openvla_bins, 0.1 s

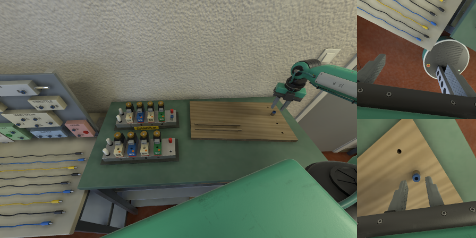R 509 -61 707, 1 67 75, 89 33 -30, 32. L -534 123 259, 0 66 75, 94 -26 23, 110. Base. Head -20 49. Camera 566, 0 -66 -75

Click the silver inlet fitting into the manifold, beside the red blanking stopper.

128 134 134 128 128 128 75 128 128 128 128 128 128 255 128 128 128 128 128
